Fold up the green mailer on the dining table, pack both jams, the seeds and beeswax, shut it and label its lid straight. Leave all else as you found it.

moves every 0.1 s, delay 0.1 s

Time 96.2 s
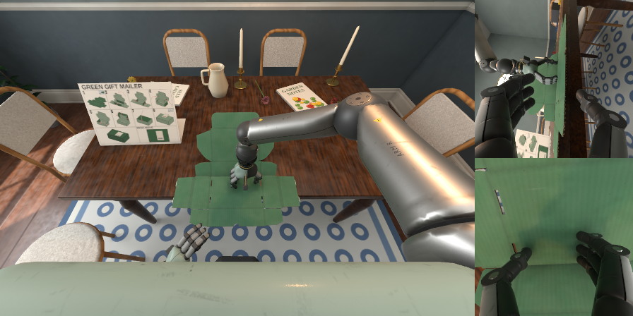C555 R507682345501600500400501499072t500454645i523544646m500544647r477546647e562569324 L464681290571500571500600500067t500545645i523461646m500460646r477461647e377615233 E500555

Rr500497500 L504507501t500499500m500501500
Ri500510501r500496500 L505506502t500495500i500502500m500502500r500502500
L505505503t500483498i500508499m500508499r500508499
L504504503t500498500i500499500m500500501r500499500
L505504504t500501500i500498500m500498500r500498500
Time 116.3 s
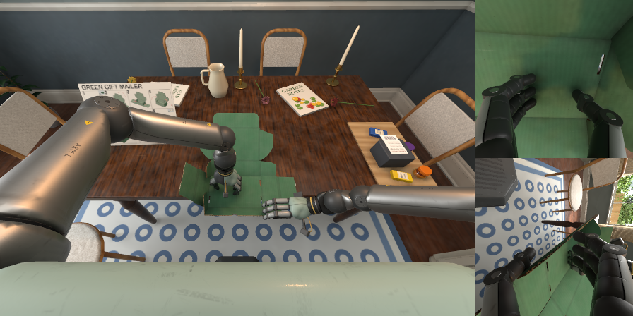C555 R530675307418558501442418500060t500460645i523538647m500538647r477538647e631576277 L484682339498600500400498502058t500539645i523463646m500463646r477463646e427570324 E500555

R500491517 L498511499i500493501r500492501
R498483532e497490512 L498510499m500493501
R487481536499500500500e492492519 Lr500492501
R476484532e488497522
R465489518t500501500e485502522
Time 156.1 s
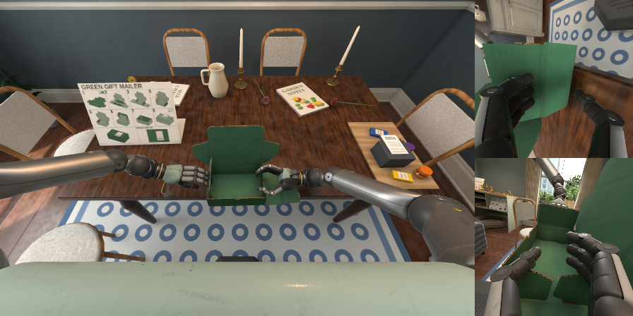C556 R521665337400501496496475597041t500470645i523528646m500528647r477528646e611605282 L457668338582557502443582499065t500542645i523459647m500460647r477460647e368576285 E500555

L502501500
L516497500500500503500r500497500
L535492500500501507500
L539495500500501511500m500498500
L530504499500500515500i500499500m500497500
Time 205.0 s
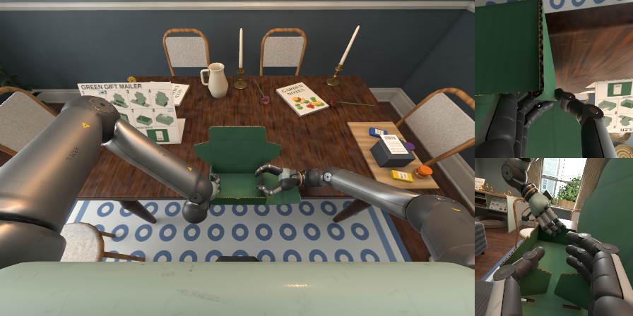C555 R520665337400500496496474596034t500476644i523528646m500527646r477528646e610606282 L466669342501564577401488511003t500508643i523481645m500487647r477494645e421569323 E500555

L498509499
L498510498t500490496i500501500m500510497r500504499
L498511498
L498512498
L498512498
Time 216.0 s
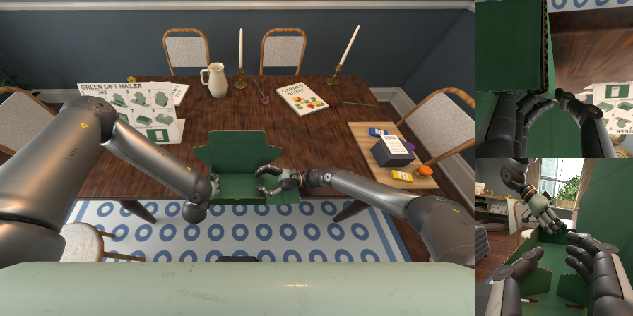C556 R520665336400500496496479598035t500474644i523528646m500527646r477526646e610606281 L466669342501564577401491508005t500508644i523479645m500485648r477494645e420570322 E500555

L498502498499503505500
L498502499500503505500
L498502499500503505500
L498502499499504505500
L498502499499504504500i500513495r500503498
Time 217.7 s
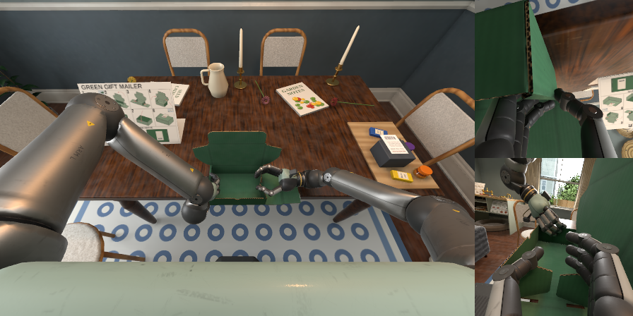C555 R520665337400500496496479598035t500474644i523528646m500527646r477526646e610606282 L466669342501563578403481517004t500508643i523480645m500486648r477496644e423568323 E500555

L498511499
L498512499t500480488i500508498m500517493r500506497
L497513498
hold
hold
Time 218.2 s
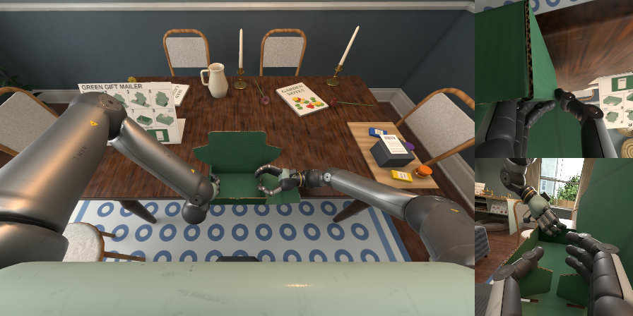C555 R520665337400500496496479598035t500474644i523528646m500527646r477526646e609606283 L466670343502562578403481517004t500508643i523480645m500487647r477496644e425568324 E500555

L498509499
L498505499t500476486i500510497m500519492r500508496
L499502500t500475485i500511497r500509496
L500499500t500481490i500509498m500515494r500507497
L500499500t500493497i500503499m500505498r500502499
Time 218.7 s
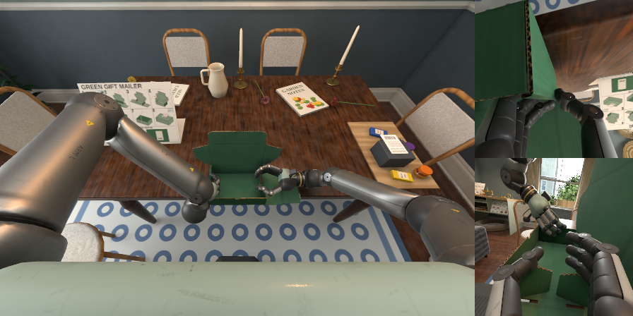C556 R520665337400500496496479598035t500474644i523528646m500527646r477526646e610606282 L466669342501564577403481517004t500508643i523480645m500486647r477496644e424568323 E500555

Lt500501500i500500499m500500499r500500499
Lt500501500i500499500m500500499r500499500
Lt500501500m500500499r500499500
Lt500501500i500499500m500499500r500498500
Lt500503500i500498500m500498500r500496500
Lt500510500i500493500m500493499r500489501
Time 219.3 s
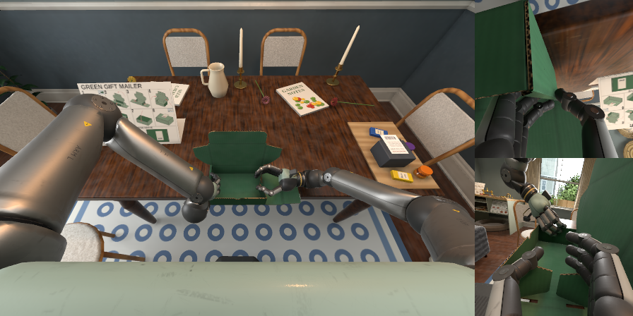C556 R520665336400500496496479598035t500474644i523528646m500527646r477526646e610606281 L466669342501564577403480517009t500510643i523477645m500484647r477495644e422569323 E500555

Lt500513501i500492501r500487503
Lt500511501i500494501m500496499r500488502
Lt500506501i500498501m500499500r500492502
hold
Li500502500
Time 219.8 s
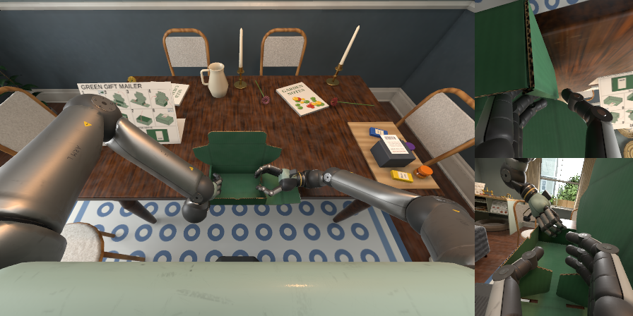C556 R520665336400500496496479598035t500474644i523528646m500527646r477526646e610606281 L466669342501564577403480517026t500522644i523470646m500478646r477481646e422569323 E500555

Li500502500
Li500503500
Li500503500
Li500503500
Lt500504500i500499500m500497500r500496500
L500500500t500507500i500495500m500493500r500493500
L500499499t500510500i500491500m500490500r500490500
L500498499t500512500i500489500m500489500r500488500
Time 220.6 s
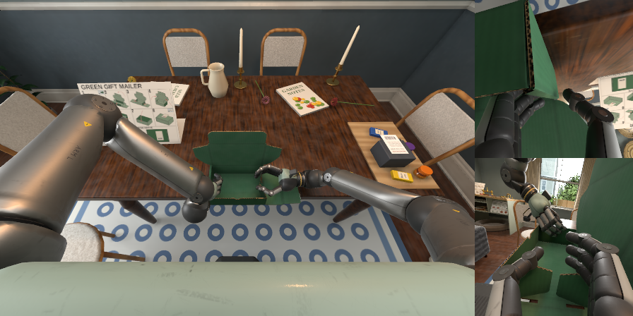C556 R520665336400500496496479598035t500474644i523528646m500527646r477526646e610606281 L466669342501564577403480517031t500525645i523472646m500476647r477477647e422569323 E500555

L500498500t500512500i500489500m500489500r500488500
L500499500i500493500e500498500
L500499499499499500500i500497500e500497502
L500500499497499500500i500501500e498495500
L500500500495499500500e493491500
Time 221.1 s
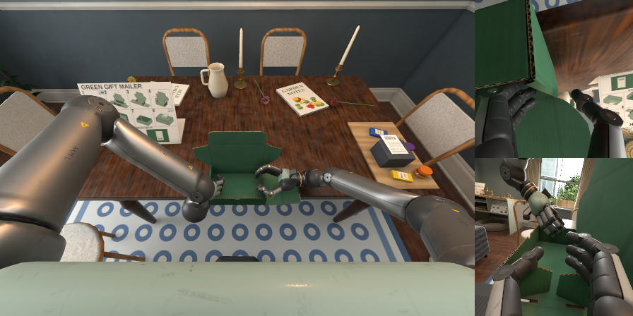C556 R520665336400500496496479598035t500474644i523528646m500527646r477526646e610606282 L466668341500565576403481517057t500538645i523460646m500463647r477463647e421569322 E500555

L500500500494498499500
L500501499492498499500e489490498
L501502499490498499500e484494496
L502502499489497499500e482499495
L502503500488496499500
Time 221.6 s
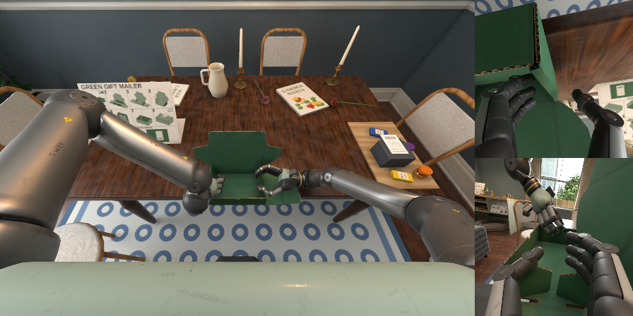C556 R520665336400500496496479598035t500474644i523528646m500527646r477526646e610606281 L467667341499574567403484516059t500539645i523462646m500463647r477462647e415565322 E500555

L501503500487496498500
L501503500486496498500
L502504499486496498500
L501504499486496499500
L501503500486496499500
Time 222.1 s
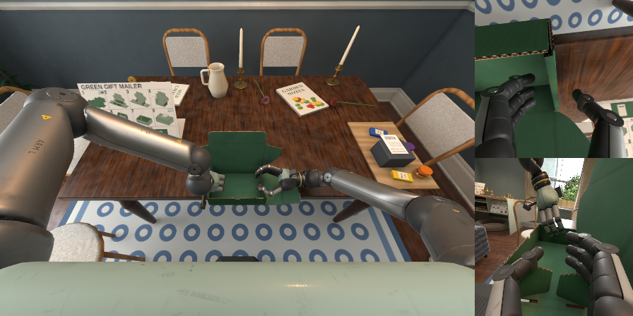C556 R520665336400500496496479598035t500474644i523528646m500527646r477526646e610606281 L468669340497588547401491512059t500539645i523462646m500463647r477462647e410563320 E500555

L501504500485496498500
L502505500484496498500
L502506500483495498500e502498501
L502506499483495498500e506498502
L503507500485496498500e506501502
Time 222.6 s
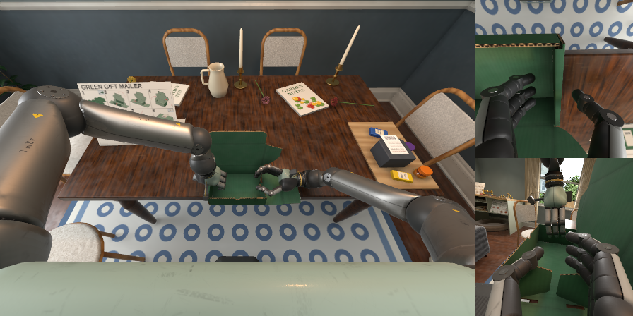C556 R520665336400500496496479598035t500474644i523528646m500527646r477526646e610606281 L469671340498598519400497506059t500539645i523462646m500463647r477462647e409562320 E500555

L503508500489497499500e505506501
L502512499493498499500e506508501
L503515499
L504517500499500500500
L504517500
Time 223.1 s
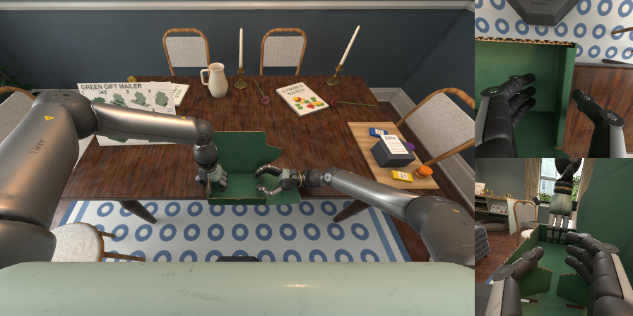C556 R520665336400500496496479598035t500474644i523528646m500527646r477526646e610606281 L471677339500600501400500501059t500539645i523462646m500463647r477462647e413566321 E500555

L502515499
L501510499
L501509500
L501510499
L500510499m500497501
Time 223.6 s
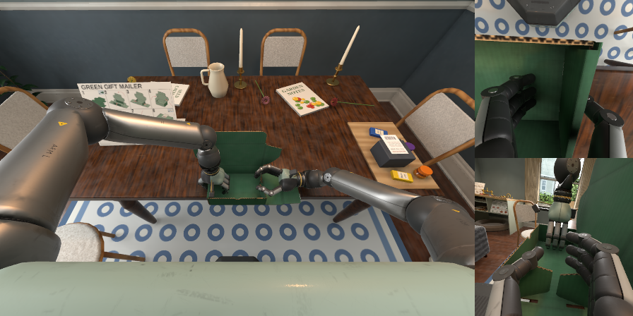C555 R520665337400500496496478598035t500474644i523528646m500527646r477526646e610606282 L472682340500600500400500501057t500539645i523463646m500464646r477464646e415569321 E500555

Li500498501r500497501
Li500497501m500495501r500496501
Li500496502m500494502r500495502
R501508499
R497508499 L499511499m500493502r500494502
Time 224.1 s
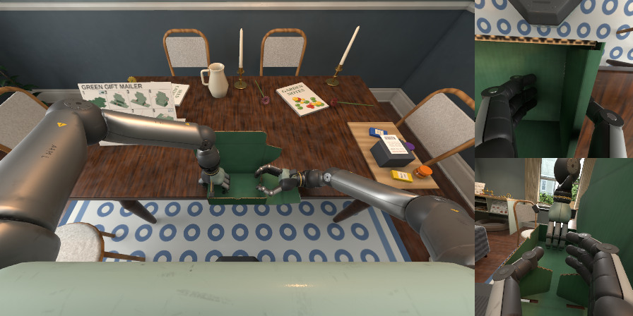C555 R520665337400500496496479598035t500475644i523528646m500527646r477526646e610606282 L473682340502600500400502501056t500539645i523464645m500465646r477465646e414570321 E500555

R493507499 Li500495502r500494502
R491507499 L499512499m500492501r500493501
R492505499t500497500 Li500494502r500492501
R501493499500500501500t500495500i500503500m500504500r500502500 L499512499500499503500m500491501
R513481499t500489500i500509500m500509500r500507500 Li500494502m500490502r500491502
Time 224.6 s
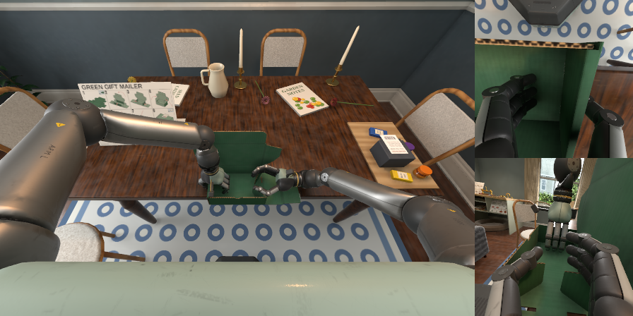C555 R517665337400500496496479598037t500472645i523528646m500527646r477530646e608607283 L472682340502600500400502502057t500539645i523464646m500465646r477465646e414570321 E500555

R528478500t500487500i500512500m500513500r500511500 Li500494502
R538486499501500500500t500488500i500511500r500510500 Li500494502m500490502r500491502
R537491499502499500500 Li500494502
R529495498503499499500 Li500494502m500490502
R524499496506500496500 Lr500491501
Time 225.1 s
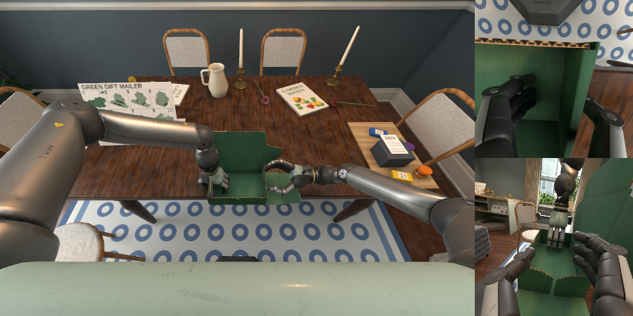C555 R531657336400500496496477597063t500459645i523540647m500540646r477540646e618600278 L472682340503600500400503501058t500539645i523463646m500463646r477463647e413570321 E500555

R523501493510499494500 Lm500489501
R521503490513499493500 Lr500491501
R519504489515499492500 Li500494501
R516505488514499491500 Lm500489501
R515505489514499491500 Li500493501
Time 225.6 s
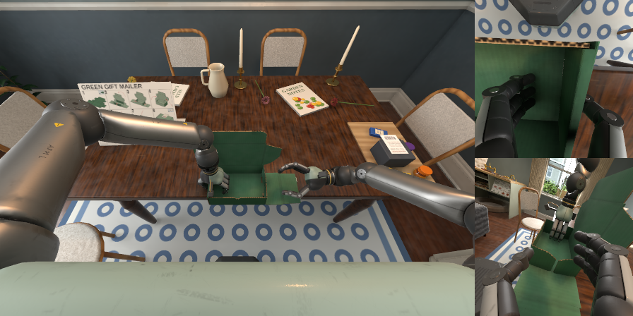C555 R544657332401512496491459591065t500457645i523541646m500540646r477540646e626591274 L472682340503600500400503501060t500539645i523462647m500462647r477462647e413570321 E500555

R514505490514499492500
R514505490513499492500
R514505490513499492500e511482490
R514505490513499492500 Lm500491501
R514505490514499492500
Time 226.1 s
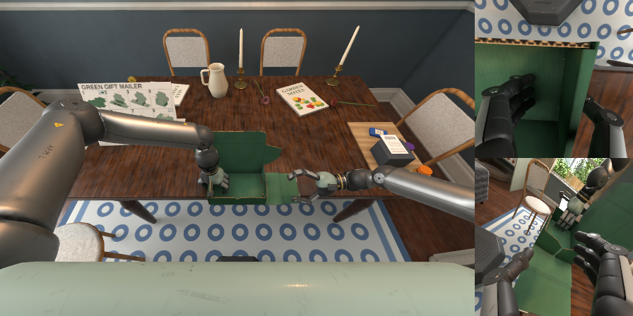C555 R552660326404529500482439577065t500457645i523541646m500540646r477540646e633581268 L472682340503600500400503501060t500539645i523462647m500461647r477462647e413570321 E500555

R513506489514499492500
R514506489513499492500
R514505489513499492500 Lm500492501
R514505489514499492500
R514505490513499492500 Li500492501
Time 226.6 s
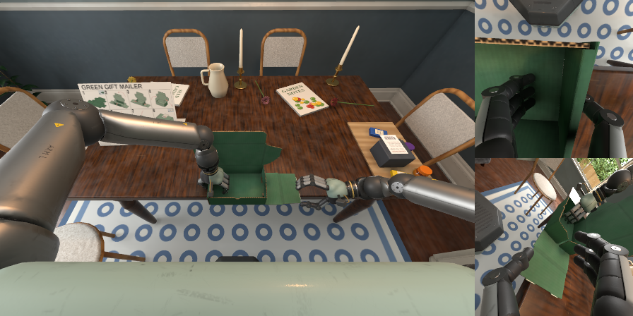C555 R560662320410542508470424558065t500457645i523541646m500540646r477540646e638574260 L472682340503600500400503501060t500539645i523462647m500461647r477462647e413570321 E500555

R515505490513500492500
R514506489514500492500
R515509488515499491500
R516511488515499491500
R514514490513501493500 Lm500493501
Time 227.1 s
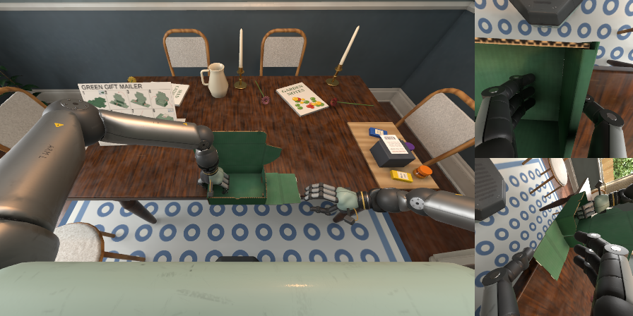C555 R568665314417553519456418536065t500457645i523541646m500540646r477540646e641567251 L472682340503600500400503501060t500539645i523462646m500461647r477462647e413570321 E500555

R512516492511501495500
R510520494508502497500
R508524497506503498500
R505532500503504500500 Lr500493501
R504539502502504502500
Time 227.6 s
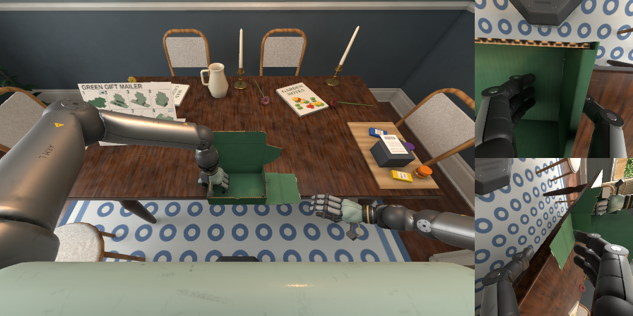C555 R575675310423555532449417521065t500457645i523541646m500540646r477540646e641568248 L472682340503600500400503501060t500539645i523462646m500461647r477462647e413570321 E500555

R501545503501503503500
R498546504501503502500e485538517 Li500492502m500494501
R493544505501502502500
R487539507501501502500
R475525511
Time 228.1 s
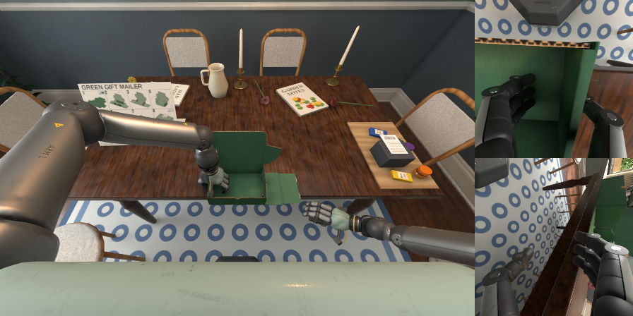C555 R575697312422550537454414521065t500457645i523541646m500540646r477540646e634588256 L472682340503600500400503501060t500539645i523462647m500461647r477462647e413570321 E500555

R467509513 Li500491501
R476502509
R492501503
L501512499
hold
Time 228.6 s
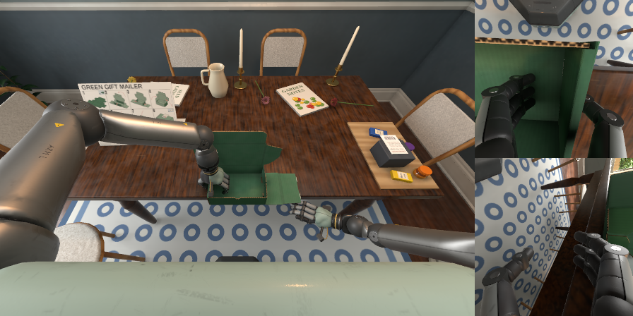C555 R564704317422550537455413521065t500457645i523541646m500540646r477540646e629596260 L472682340503600500400503501060t500539645i523462646m500461647r477462647e413570321 E500555

R500497501 Lm500495501
R498477501499499498500
R495456502498497495500
R493448503497493492500r500501500
R492450504496490491500
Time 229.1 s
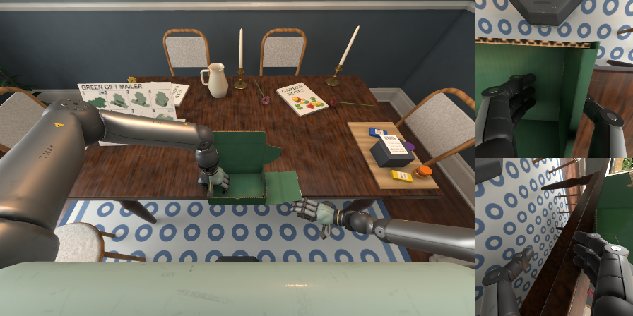C555 R563694317423553535452415522066t500457645i523541646m500540646r477540646e634586259 L472682340503600500400503501060t500539645i523462646m500461646r477462646e413570321 E500555

R489456508497486492500 Li500490501
R484461514498483493500
R479467523499482496500
R474472530499482499500e488499538 Li500492502r500494501
R468476536499484500500m500502500 Li500494502m500497501
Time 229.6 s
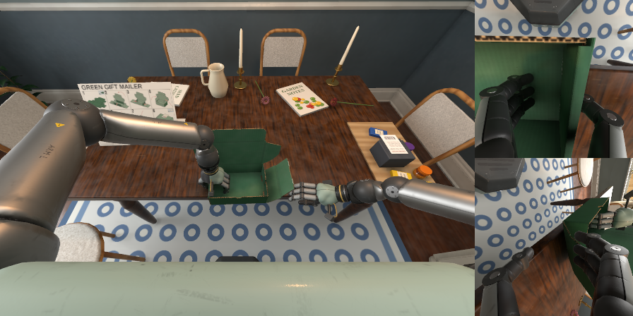C555 R556671323425564514437423510065t500457645i523541646m500540646r477541646e637573262 L472682341503600501400503501061t500539645i523459646m500460647r477460647e413570321 E500555

R462482536499489500500m500502501 Li500496502r500496501
R456490529500494501500m500503501 Li500497502m500498502r500497501
R453497521 Li500500501m500499501
R452505512500500500500 Li500502501m500500501r500498500
R455510506500501497500 Li500504501m500500501r500499500
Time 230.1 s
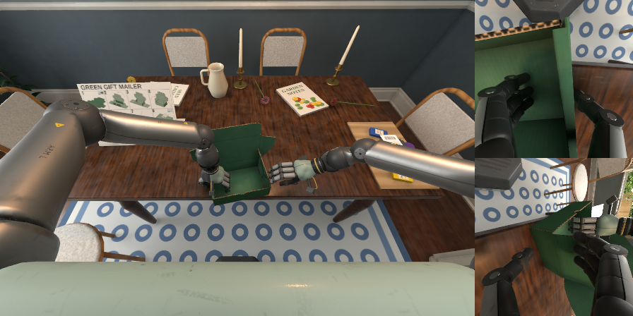C556 R536663337423564499436423499065t500457645i523538646m500540647r477541646e627577282 L473682341504600501400504499062t500539645i523454647m500459647r477458647e413570320 E500555

R465511503500501491500i500508501m500503500 Li500506501m500500501r500501500
R477510502500502486500i500510501m500502500e483498523 Li500506501m500500501
R483510502500502485500i500512502m500500499 Lt500499500i500500501m500500501r500499499
R485509503500502485500i500507502m500499500r500498500 Lt500493500i500501500m500501500r500501500
R488508503500502486500i500505501m500495500r500496500 Lt500489499i500502500m500503500r500503500
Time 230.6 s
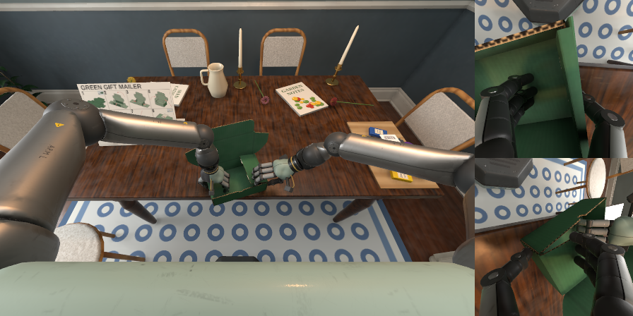C555 R523667339436577499423436498069t500456644i523533645m500542647r477541646e617578294 L472682341503600501400503499058t500542645i523460647m500466647r477460647e412570321 E500555

R490507503500503488500t500506500i500499501m500497500r500497500 Lt500487499i500503500m500503500r500505500
R491508503500503488500t500507500 Lt500487499
R492509503500503487500 Lm500503500
R493513503500503485500t500508500 Lt500489499i500502501r500504500
R494516503500503485500 Lt500490499i500501501m500501500r500503500
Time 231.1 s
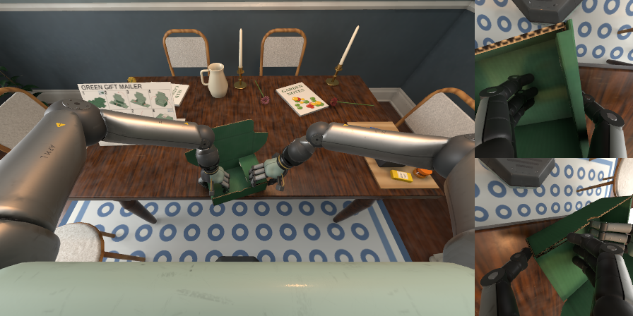C555 R521669339456590499410456497067t500455644i523529643m500539646r477538646e610576303 L472682342502600501400502500056t500541645i523461646m500467646r477460646e413570321 E500555

R495519503500503484500 Lt500492499r500501500
R496522501501502482500 Lt500493499i500500501m500500501
R497525502502502482500 Lt500494500m500499501
R499528502502502482500 Li500499501r500500501
R502530501503502483500t500510499i500502509m500499500r500499500 Lt500495500
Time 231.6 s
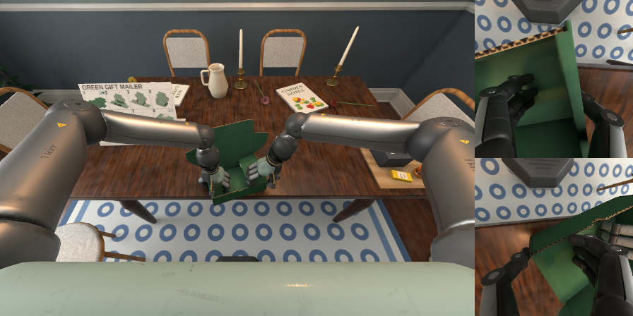C555 R520669340477597498403477498067t500454645i523528637m500539646r477538646e598574313 L472682342502600501400502500056t500541645i523460646m500467646r477460646e414570322 E500555

R504532501503503484500
R500503502500500500500t500513499m500498500r500498500 L500503502500500500500r500501500
hold
Rt500514499i500502508m500497500r500497500
R498509498t500514499i500499505m500496500r500496500
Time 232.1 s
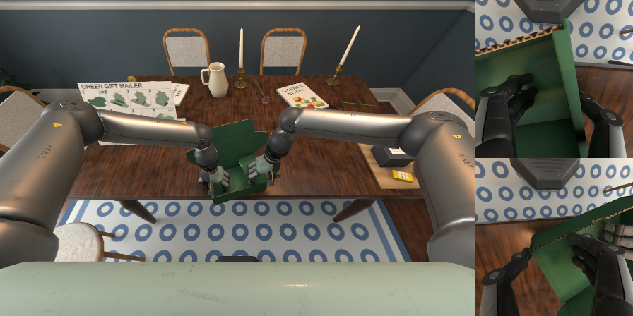C556 R520667340481598495402481497064t500456645i523527641m500538647r477537646e596572313 L472682341504600501400504499056t500540645i523460646m500466646r477460646e413570320 E500555

Rt500515499i500498504r500495500
Rt500516498i500497503m500496499r500494499
R498510498i500498503 L501504499500501501500
R499508498t500512499i500502504m500501500r500499500 L500508496499501503500
R499506498t500505500i500508504m500505501r500504501 L499511493499502504500
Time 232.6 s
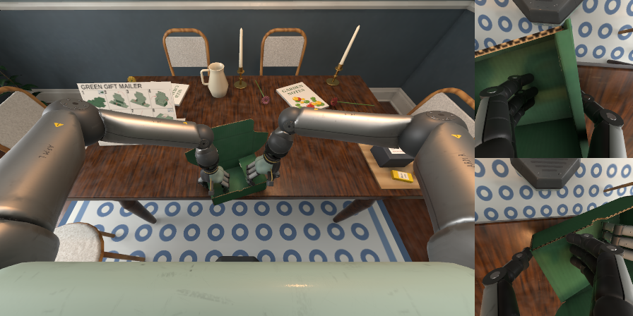C556 R520667340482598496402482497058t500457645i523527642m500533646r477534646e595572313 L472682341503600501400503499056t500541645i523460646m500467646r477461646e413570320 E500555

R499504498t500501500i500511504m500507501r500506501
R499502499i500513503r500506501 Li500500501m500500501
R499501499i500514503r500506500 L499511493t500493499
R499500501500499499500i500512502r500504500
R498500508500495502500r500503500
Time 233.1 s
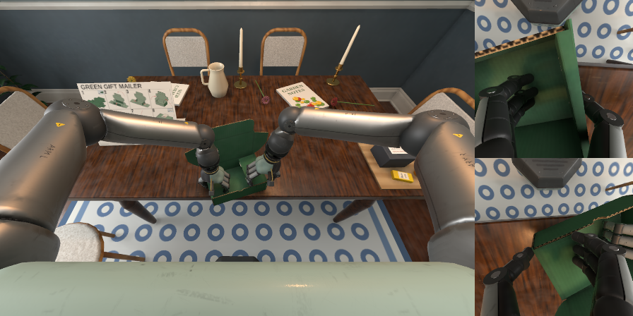C556 R521666339483599497401483497063t500458645i523539646m500539647r477539647e596571313 L472682341502600501400502500056t500541645i523460646m500467646r477461646e414570320 E500555

R495502516500491505500i500499500
R494503521501489506500t500502500i500499499m500499500r500500501 Lt500494500
R493504523501488507500t500507499i500496499m500496499r500496500
R493504524500487508500t500513498i500494499m500493499r500493499 Lt500495500
R494504520500488507500t500513498r500492499
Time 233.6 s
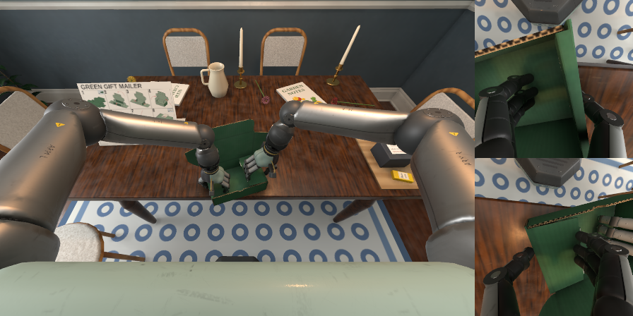C556 R518666348475597494405475481062t500459645i523542647m500539647r477541647e593571314 L472682341502600501400502500056t500541645i523460646m500467646r477461646e414570320 E500555

R496502512t500510499i500495500m500495500
R496501503t500506500i500498500 Lt500494499
R496501500501500501500t500503500m500498500r500500501
Rt500502500i500501500m500499500 Lt500493499
R497501499t500501500i500502500m500501500r500502500
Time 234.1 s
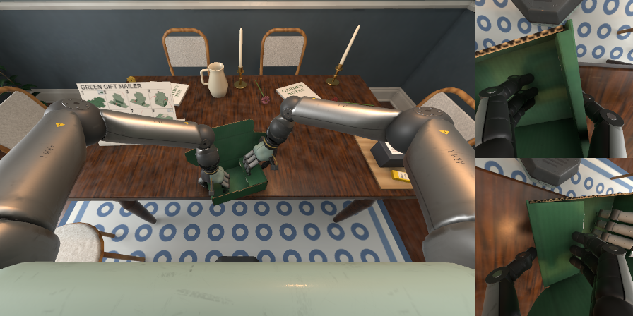C556 R517667354470595491410469471052t500464645i523536646m500534646r477534646e591572315 L472682341502600501400502500056t500541645i523460646m500467646r477461646e414570320 E500555

R497503499r500501500
R498508499500500499500t500501500i500501500r500501500e494498503
R498512498500500497500t500500501m500502500r500502500e490500504
R498513498501500496500t500499500i500499500m500503500 Lt500494500
R499513498502500495500i500498500m500498501r500497500
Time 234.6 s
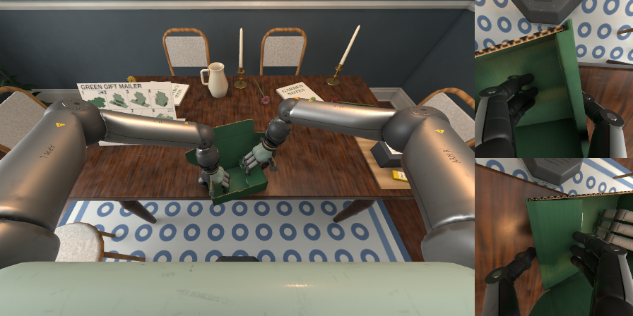C556 R517670354473596492409471470056t500462645i523538646m500535646r477536646e589572316 L472682341502600501400502500056t500541645i523460646m500467646r477461646e414570320 E500555

R500512498503500493500i500495500m500496501r500496500
R500510499503500490500m500500501r500500501
R500509499503500489500t500501500i500499500m500499500r500499500
R501508499504500489500t500506500i500499500m500498500r500498500
R502508499504501489500t500507499i500499500r500496499
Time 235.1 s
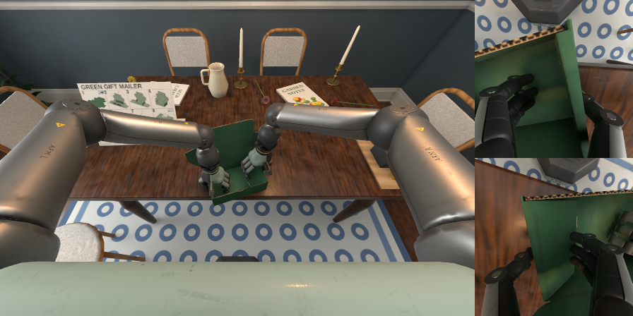C556 R517675354488599497406487469055t500461645i523534646m500534647r477534647e582572319 L473682341502600501400502500056t500541645i523460646m500467646r477461646e414570320 E500555

R502508500503500491500i500498500m500497499
R503508501502500493500t500505500i500497500m500496500r500496500
R504507501502500495500t500504500i500497500
R504506500501500496500t500504500i500497500m500496500r500497500
R505506500t500504500i500497500m500496500r500497500
